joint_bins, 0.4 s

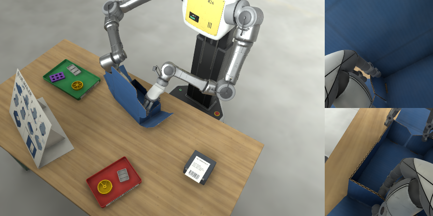R joints 46 48 -61 98 87 -66 -29, 543 -177 832, -26 -17 -95, 11 97 -20, 3, tips 17 37 122, 19 65 123, 7 47 72, -11 46 61. L joints 26 16 -53 108 -7 -91 63, 569 31 876, 8 1 -100, -100 -3 -8, 104, tips 9 11 132, 24 -104 137, 7 -123 130, -11 -111 131. Torso joints 798. Base. Camera 1223 614 2052, -47 -36 -81, -65 76 4

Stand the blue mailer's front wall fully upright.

128 128 128 129 128 128 129 22 127 126 128 127 130 128 128 128 131 128 128 135 128 128 128 129 128 128 128 236 129 126 128 128 129 128 128 128 128 128 128 128 128 128 128 128
